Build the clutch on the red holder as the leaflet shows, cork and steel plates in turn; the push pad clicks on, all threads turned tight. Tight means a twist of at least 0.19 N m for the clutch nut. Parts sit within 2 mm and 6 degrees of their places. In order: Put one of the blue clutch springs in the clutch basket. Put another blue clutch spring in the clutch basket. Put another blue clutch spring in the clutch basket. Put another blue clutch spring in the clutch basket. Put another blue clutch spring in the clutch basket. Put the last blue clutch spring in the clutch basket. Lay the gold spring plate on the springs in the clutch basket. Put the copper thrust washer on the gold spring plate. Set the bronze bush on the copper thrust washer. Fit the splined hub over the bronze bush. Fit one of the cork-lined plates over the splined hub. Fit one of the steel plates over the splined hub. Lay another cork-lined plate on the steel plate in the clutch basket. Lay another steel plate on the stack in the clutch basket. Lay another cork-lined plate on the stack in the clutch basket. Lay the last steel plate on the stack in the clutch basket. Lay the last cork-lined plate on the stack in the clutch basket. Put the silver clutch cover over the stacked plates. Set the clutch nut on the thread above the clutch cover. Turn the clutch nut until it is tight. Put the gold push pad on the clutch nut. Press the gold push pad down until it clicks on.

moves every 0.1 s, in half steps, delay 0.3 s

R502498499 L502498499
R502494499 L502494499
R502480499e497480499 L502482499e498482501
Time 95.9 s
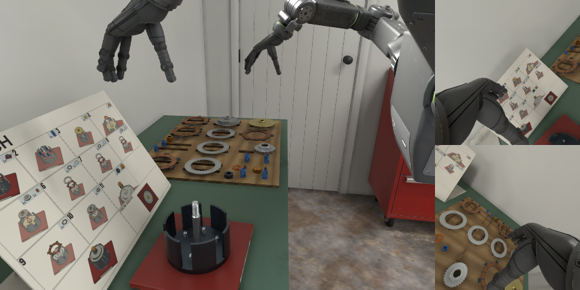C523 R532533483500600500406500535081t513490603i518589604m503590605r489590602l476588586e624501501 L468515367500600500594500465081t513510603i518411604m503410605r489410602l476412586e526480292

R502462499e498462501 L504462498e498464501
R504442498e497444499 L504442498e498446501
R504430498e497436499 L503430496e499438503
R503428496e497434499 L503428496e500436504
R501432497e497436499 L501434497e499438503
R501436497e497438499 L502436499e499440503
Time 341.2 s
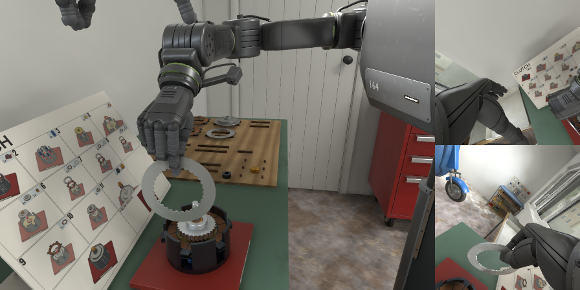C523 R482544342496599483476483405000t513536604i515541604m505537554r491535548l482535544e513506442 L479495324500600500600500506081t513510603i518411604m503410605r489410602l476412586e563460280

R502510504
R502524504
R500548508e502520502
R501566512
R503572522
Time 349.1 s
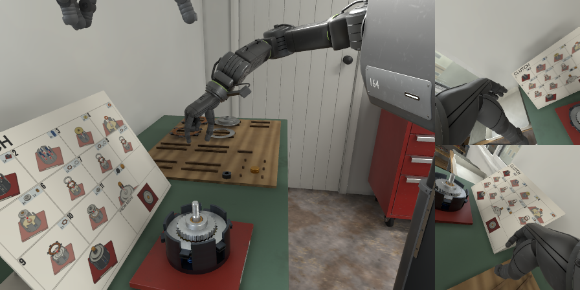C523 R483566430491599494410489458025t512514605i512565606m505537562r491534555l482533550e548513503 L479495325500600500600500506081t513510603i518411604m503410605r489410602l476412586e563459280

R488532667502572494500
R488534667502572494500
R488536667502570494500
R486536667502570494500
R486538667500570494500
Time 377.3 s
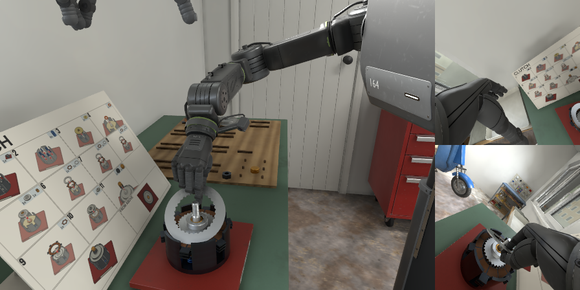C523 R487572366495598483476482405000t512535604i515543605m506537554r491535548l482535544e521525465 L479495324500600500600500506081t513510603i518411604m503410605r489410602l476412586e563459280

Rm500500502r500500502
R502502500i501496499l501500501
hold
hold
Rl500500501
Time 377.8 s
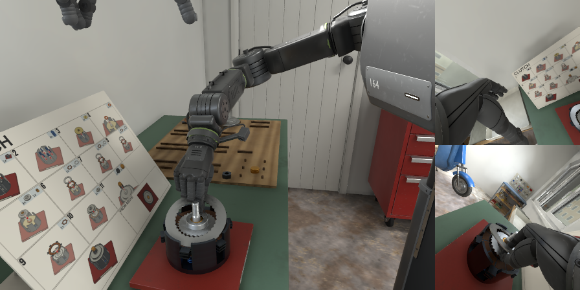C523 R487578367496598483475482405000t512535604i514544605m506537556r491535550l482534545e522528465 L479495324500600500600500506081t513510603i518411604m503410605r489410602l476412586e563459280

Rt501505499
Rm500500501
hold
R502498500
hold
hold
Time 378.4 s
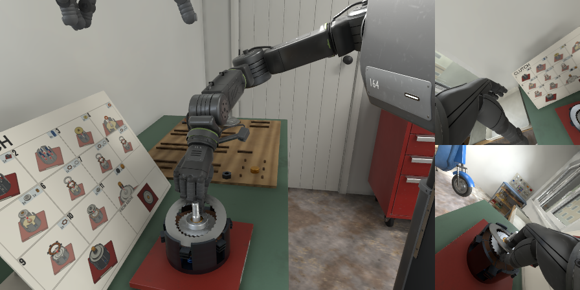C523 R487578367496598483475482405000t512534605i514544606m506537557r491535550l482534546e522528465 L479495324500600500600500506081t513510603i518411604m503410605r489410602l476412586e563459280

hold
Rt500504499i500496499
Rt500501500i500499500
Rt500499500i500501500
Rt500499500
R502500502t500498500i500502500
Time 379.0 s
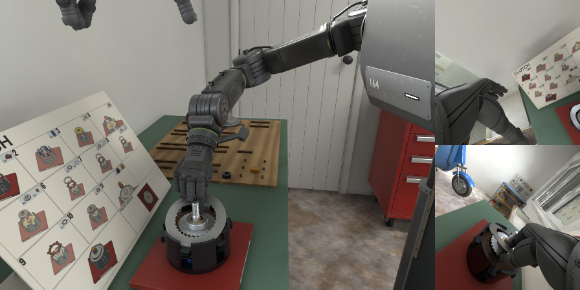C523 R487578367496598483475482405000t512534605i514544606m506537557r491535550l482534546e522528465 L479495324500600500600500506081t513510603i518411604m503410605r489410602l476412586e563459280

Ri500503500
Rt501495499i499508499m500500501r500500501
Rt501490499i498515498m500500503r500499502l500500501
Rt501490499i498512498m500500504r500498503
Rt501492499i498511500m500500502r500499503l500500501
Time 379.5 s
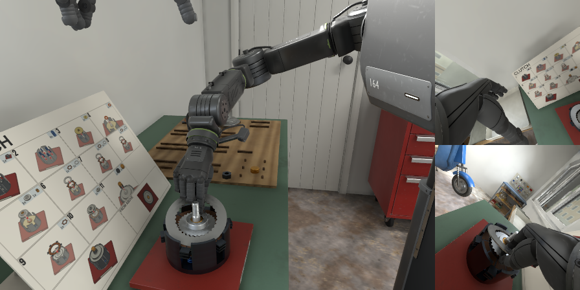C523 R487578367496598483475482405000t511530605i514544606m506537557r491535550l482534546e522528465 L479495324500600500600500506081t513510603i518411604m503410605r489410602l476412586e563459280

R502498498i499511502m499500502l500500501
Rt500501500i499509502r500500502l501499503
Rt500508499i500502501m500499500r500500501l501499502
Rt500511499i500500501m500500497r500500498l501500499
R502500498
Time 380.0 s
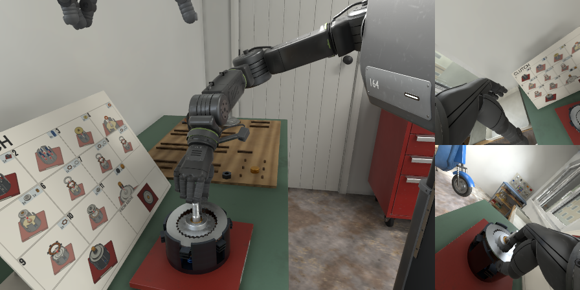C523 R487578368496598483475482405011t513520604i513551603m506537561r491534554l481534547e522528465 L479495325500600500600500506081t513510603i518411604m503410605r489410602l476412586e563459280

R504500502m500500497
R504500504t499494502i499507502m500499503r500500502l500499502
R504500506t499492502i498508502m500499503r500500502
R504500508t499492501i498509502
R504500508i498509502m500501501r500500501l500500501
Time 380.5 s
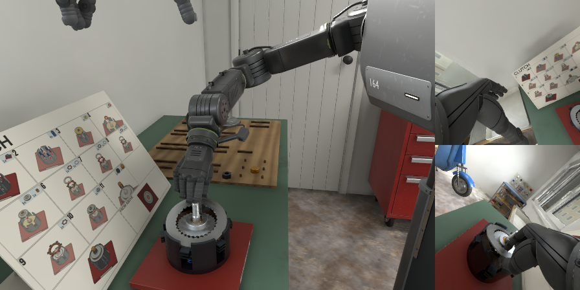C523 R487578368496598483475482405002t513529603i514549604m505537559r492534553l482534547e522528465 L479495324500600500600500506081t513510603i518411604m503410605r489410602l476412586e563459280

R504500508
R502500506i499507501
R502498506t500501500i499506501
Rt500502500
Rt500503500
